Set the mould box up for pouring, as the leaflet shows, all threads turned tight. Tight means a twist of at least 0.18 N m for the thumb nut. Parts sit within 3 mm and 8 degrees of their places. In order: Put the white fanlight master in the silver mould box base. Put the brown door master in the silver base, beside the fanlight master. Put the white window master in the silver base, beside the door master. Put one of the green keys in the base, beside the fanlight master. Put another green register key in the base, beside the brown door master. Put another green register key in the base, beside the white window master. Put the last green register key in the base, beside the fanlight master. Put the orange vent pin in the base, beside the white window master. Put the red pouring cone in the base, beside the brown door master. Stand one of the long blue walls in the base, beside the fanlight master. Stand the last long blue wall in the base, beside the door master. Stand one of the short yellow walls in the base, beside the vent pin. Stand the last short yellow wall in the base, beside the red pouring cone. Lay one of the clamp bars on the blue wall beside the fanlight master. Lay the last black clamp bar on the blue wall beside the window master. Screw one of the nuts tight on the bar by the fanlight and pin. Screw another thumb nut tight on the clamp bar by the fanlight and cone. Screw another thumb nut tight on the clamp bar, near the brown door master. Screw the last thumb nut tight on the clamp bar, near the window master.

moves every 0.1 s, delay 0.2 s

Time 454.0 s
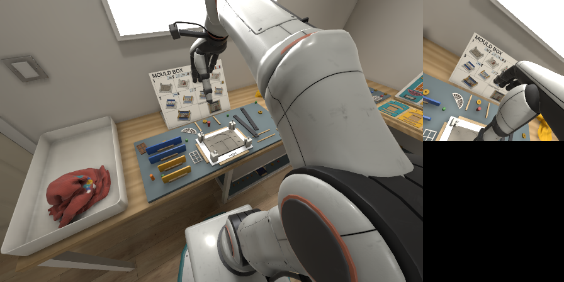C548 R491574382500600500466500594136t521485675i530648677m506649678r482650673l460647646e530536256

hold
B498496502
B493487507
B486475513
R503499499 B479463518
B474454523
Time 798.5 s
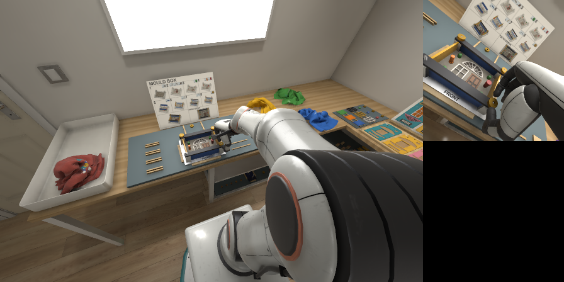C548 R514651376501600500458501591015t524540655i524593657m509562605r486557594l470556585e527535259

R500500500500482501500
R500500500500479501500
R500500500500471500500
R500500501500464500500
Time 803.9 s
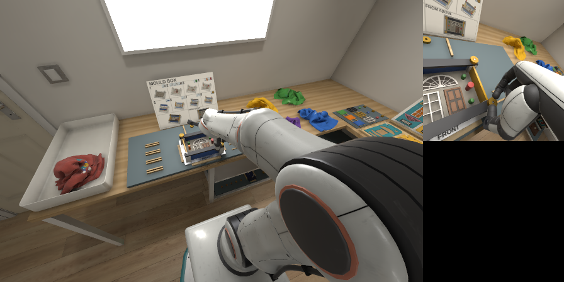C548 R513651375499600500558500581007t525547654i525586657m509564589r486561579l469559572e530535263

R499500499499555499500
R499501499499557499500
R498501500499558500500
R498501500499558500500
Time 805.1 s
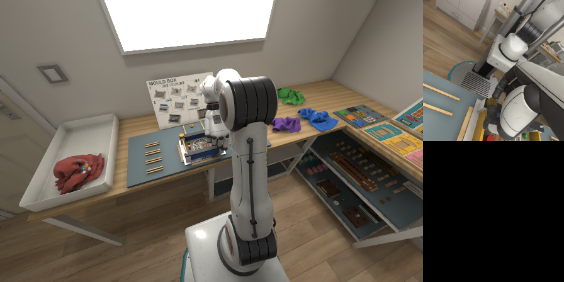C548 R512651375502600500488501401007t525546654i525586656m509564589r486561579l469559572e522547314

R501500498500477502500t500498500i499502500
R499501497500449501500t501497500i500502500
R499500497500441500500t500496500i499504500
R501499498500441499500t499496500i499505500m500498507r500497506l501498505
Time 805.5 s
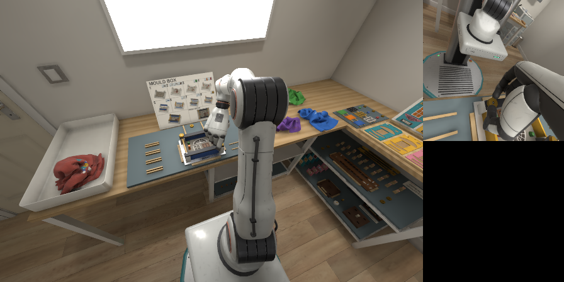C548 R512651375499600500502500400011t525544654i525588656m509564589r486561579l469559572e521547314

R502499498500441499500m500497510r500498505l500498505
R502499499500442499500t499499500m500498512r500497509l501497508
R502498499500441499500m500500509r500499506
R502498499500441499500m500501506r500500505l500500504
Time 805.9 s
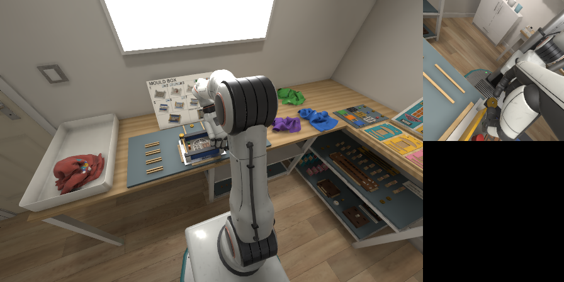C548 R513651374499600500578501437015t524540654i524593656m509561599r486559586l469557578e516543304

R502498499500442499500r500500503l501500502
R502498500501441499500i500499500m500500502r500500503l501500503
R502498500501441499500l501500502
R501498500501444500500r500499502l500500502
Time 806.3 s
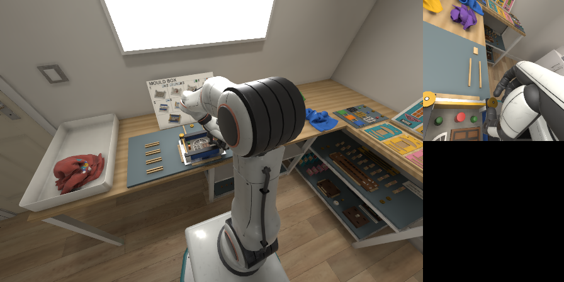C548 R513651375499600499600501508016t524540654i524593656m509562604r486558591l469556582e521536283

R501498500501449500500
R501499500501455500500r500499501
R501499500502466500500
R501498501502475500500
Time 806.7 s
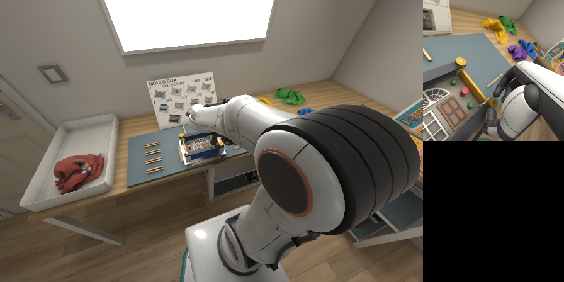C548 R513651375500600498563501578015t524540654i524593657m509562605r486557593l469556585e530535263

R501498500501478500500
R501499500500479501500
R501500500500479501500
R501499501501481501500
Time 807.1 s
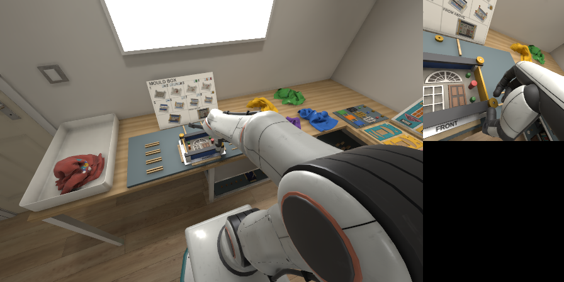C548 R513651375501600499529501596015t524541654i524593657m509562605r486557594l469556585e531536255

R501499501501485500500
R501499500500487500500
R501500500500486501500
R501500500500486501500
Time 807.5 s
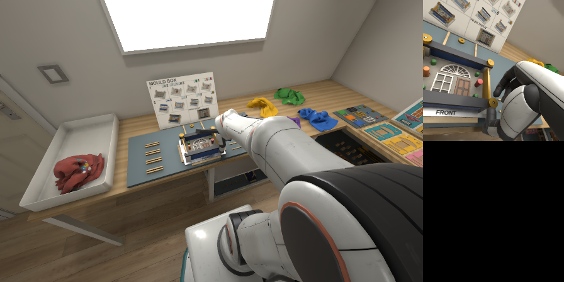C548 R513651375501600499501501600015t524541654i524593657m509562605r486557594l469556585e529536253

R501500500500487500500
R500499501500487500500
R500499501500486501500
R500499500500485501500
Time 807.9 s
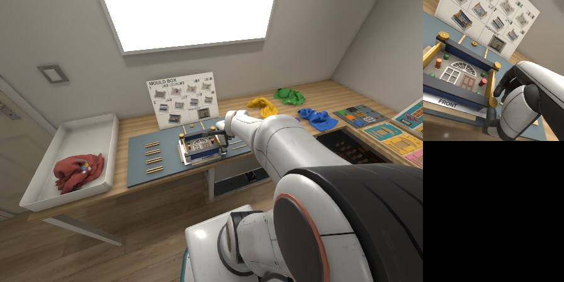C548 R514651376501600500483501599015t524541654i524593657m509562605r486557594l469556585e528536255

R500499500500484501500
R500500501500482501500
R500500501500481501500
R500500501500481500500
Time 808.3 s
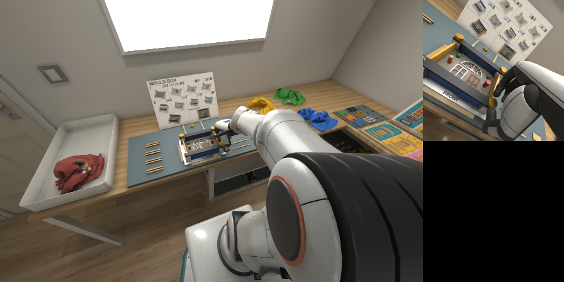C548 R514651376501600500461501592015t524541654i524593657m509562605r486557594l469556585e527535259

R500500500500481500500
R500500500500479501500
R500500500500471501500
R500500500499463500500
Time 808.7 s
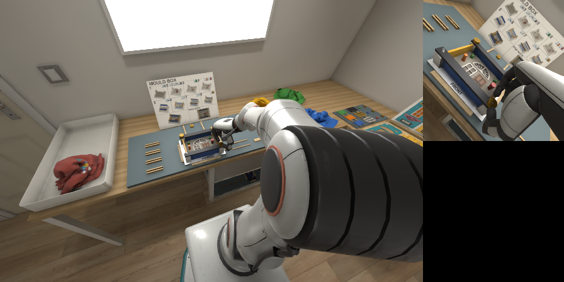C548 R513651376501600500433501574015t524541654i524593657m509562605r486557594l469556585e527535267

R499501500499458500500
R499501500499453500500t500503499i500497499m500500499r500500499l501500499
R499501500498447500500t500500501i500499500m499500500r499500500l501500500
R500501499498443500500t500503500i500497499m500500499r500500499l500500499
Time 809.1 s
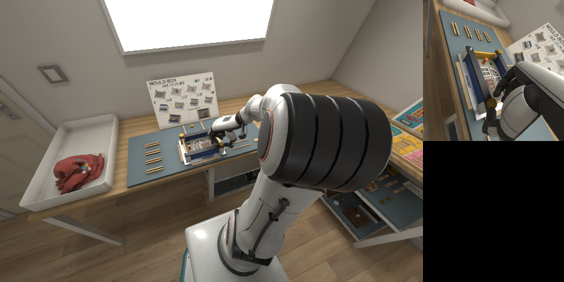C548 R512651376501600502402501521014t524541654i524592656m509562605r486557593l470556584e530536285

R500501499498449500500t500499500i500500501m500500501r500500501l500500501
R500500499497472500500t500501500i500499500
R500500499497491499500t500499500
Rt500501501
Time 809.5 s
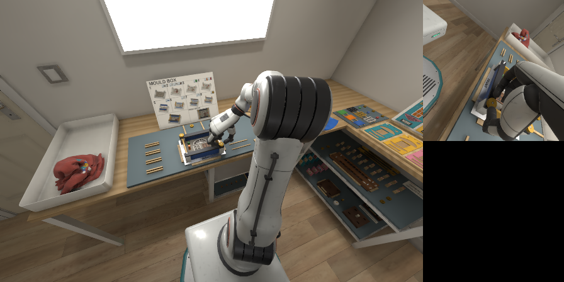C548 R512651376500600502410501457013t524542654i525591657m509561605r486557593l470556584e531541302

Rt500501500
hold
Ri500499500
Rt500504500i500495500
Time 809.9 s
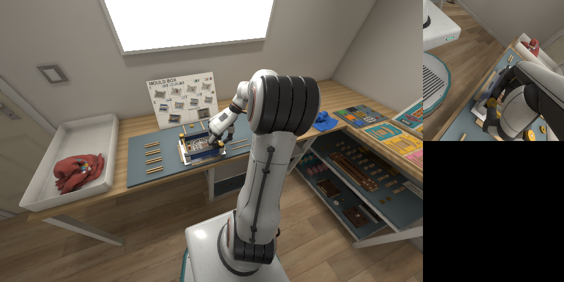C548 R512651376501600500411500454012t524543655i525591656m509561605r486557594l470556585e531542304

hold
Rt500504500i501495500
Rt500498500i501495500
Rt500499499i500499499
R500500499500501500500t500503498i500497498m500501498r500500498l501500498
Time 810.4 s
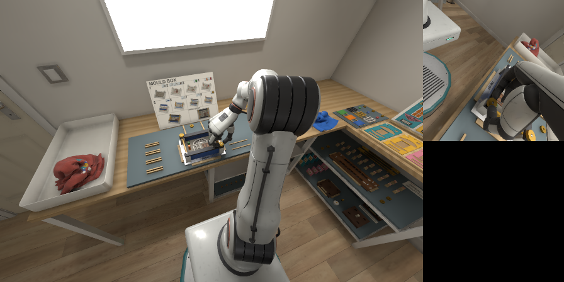C548 R512651376501600500411500454007t524544655i525585657m509561605r486557594l470556585e531542304

R501500500501517500500t501505499i501496498m500500497r500501496l501500497
R501500500501540500500i501496499m500500496l500500497
R502499499501554500500m500500497r500501497l500501497
R502499499501557500500
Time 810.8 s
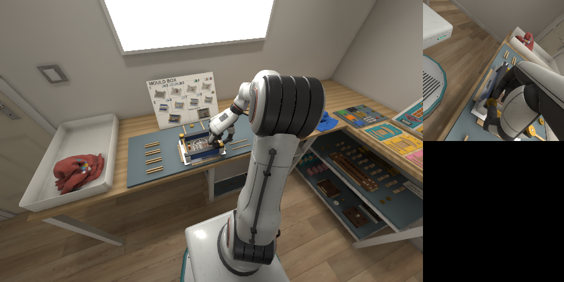C548 R512651376501600499400501491007t524545654i526585656m509562602r486558590l470556582e531539297

R502499498501553500500m500500499
R502500498502546500500m500500499
R501500498502542500500
R501500498502533500500
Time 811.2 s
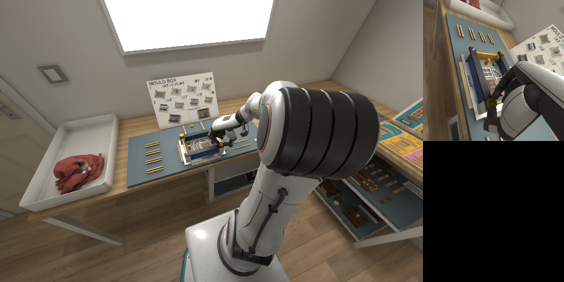C548 R513651376501600498422502562007t524545655i526585657m509562600r486558589l470557581e528535275

R500500498502524500500
R500500498502520499500
R500500498501520499500
R500500498500520499500
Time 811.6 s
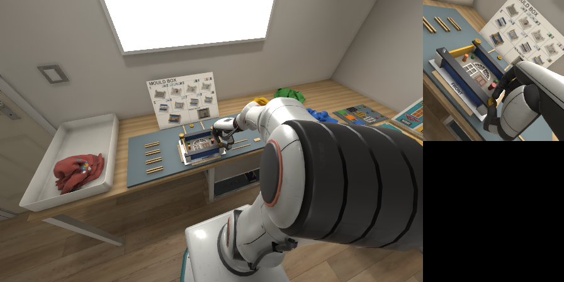C548 R514651376500600499446501584007t524545655i526585657m509562600r486558589l470557581e526535263

R500500498500519499500
R500500498501517499500
R500501498501515499500
R500501498500513500500
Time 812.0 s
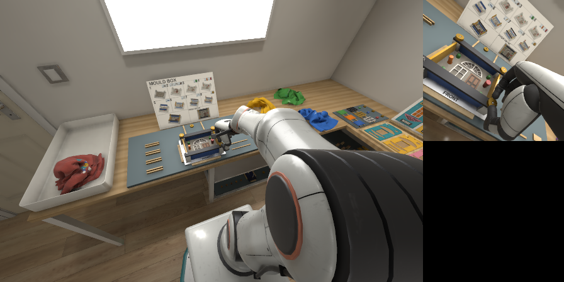C548 R514651376501600500472501596006t524546655i526585657m509562600r486558589l470557581e527536256

R500501499500513500500
R500501499500514499500
R500501498500514499500
R500501499500514499500
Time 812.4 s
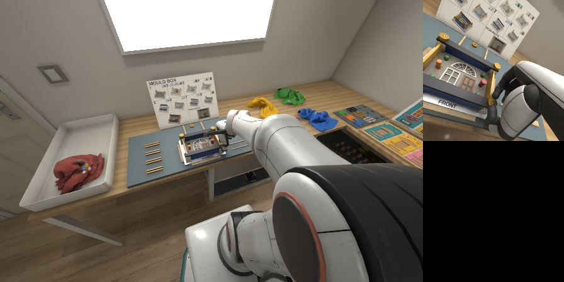C548 R513651376500600500494500600006t524546654i526586657m509562600r486558589l470557581e528536254

R500501499500513499500
R500501499500515499500
R500501499500518500500
R500501499500520499500
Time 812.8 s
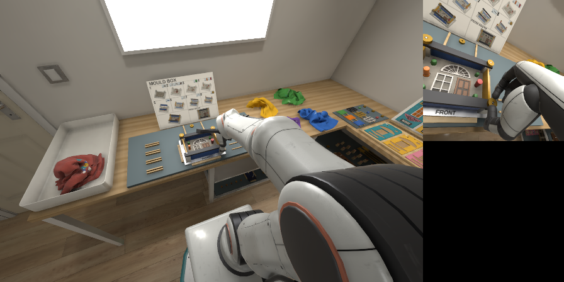C548 R513651375500600500513500599006t524546654i526586657m509562600r486558589l470557581e530536254

R500500499500520499500
R500500499500520499500
R500501499500521499500
R500501499500530499500
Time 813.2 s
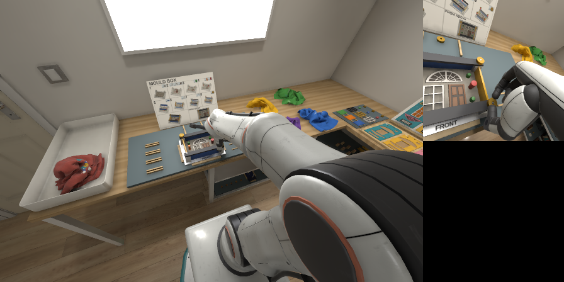C548 R513651375499600500544501590006t524546654i526586657m509562600r486558589l470557581e531536257

R500501498500541499500
R499501498500543499500
R499501499499539499500
R499502499499534500500
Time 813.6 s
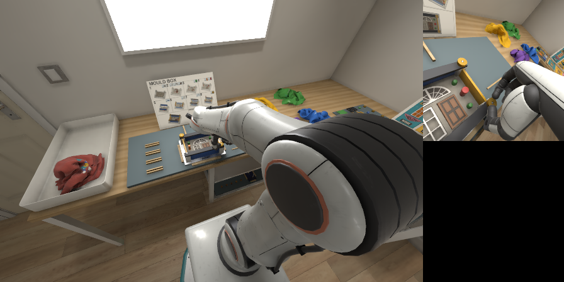C548 R513650375500600501582500557006t524546655i526586657m509562600r486558589l470557581e527535270

R499502499499533500500
R499502498498533500500
R499502499498533500500
R499502499499526500500
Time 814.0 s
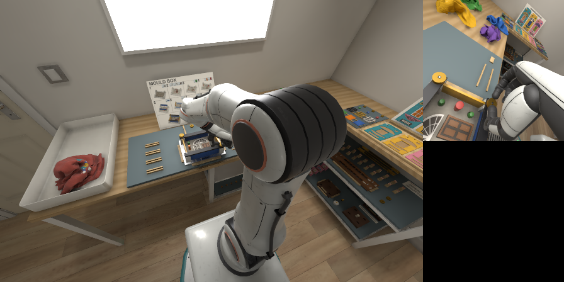C548 R513650375500600500600500505006t524546655i526585656m509562600r486558589l470557580e520536284

R499502499499513500500
Rt502504499i500494498m500500499r500500498l500500499
hold
Rt503505498i501493497m500500498r500500498l501500498
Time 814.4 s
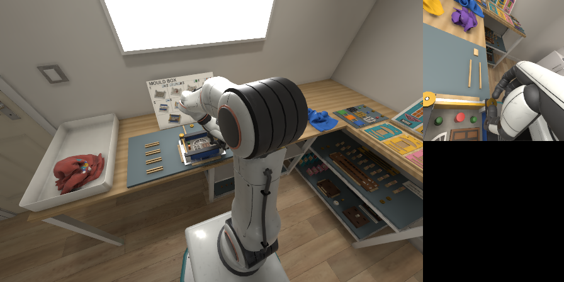C548 R513650375500600500599500488006t524546654i526586657m509562600r486558589l470557580e518538291

R500501499500505500500
R499501499500515500500t503506497i502492496m500500498r500501498
R499501499500521499500t502507497i501491496m500500498l500501499
R499501500499523500500
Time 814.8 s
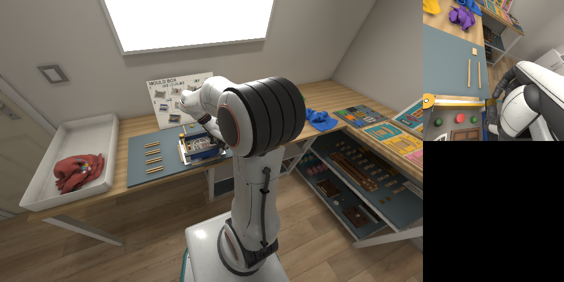C548 R513650375500600500598500478006t524546654i526586657m509562598r486558587l470557578e517539293

R499501500499519500500t502508497i501490496m500501498r499501498l500501498
hold
R499501499500503500500t503509496i502489495m500501498r499501498
hold
